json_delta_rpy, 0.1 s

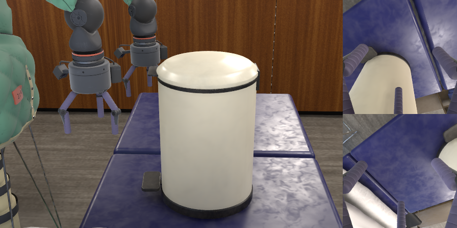R 494 -382 291, 0 0 -100, 0 100 0, 102. L 551 -2 232, 1 0 -100, -1 100 0, 102. Camera 754 -1287 705, -10 92 -38, 100 9 -3

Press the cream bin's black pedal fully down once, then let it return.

{"left": {"position": {"x": -4.7, "y": -17.0, "z": -11.9}, "rotation": {"roll": -0.3, "pitch": -2.0, "yaw": 1.5}, "grip": 0.61}}
